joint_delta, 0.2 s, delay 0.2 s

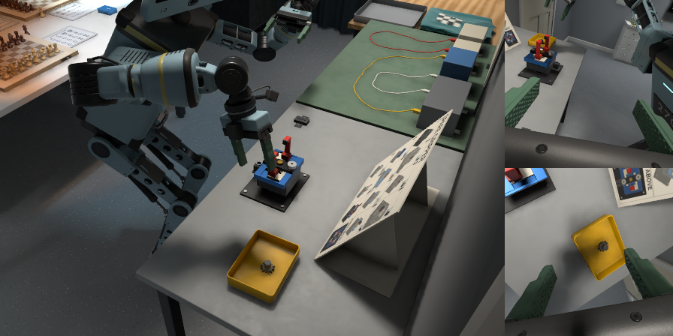R joints 29 121 12 95 -74 80 132, 483 -546 225, 29 -21 -93, 81 -47 36, 80. L joints 91 23 -20 102 -62 86 -30, 462 67 261, -27 -94 -21, -96 27 4, 110. Torso joints 325. Base. Camera 610 -1293 870, -13 74 -66, 98 18 0

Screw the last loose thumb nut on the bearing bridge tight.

done
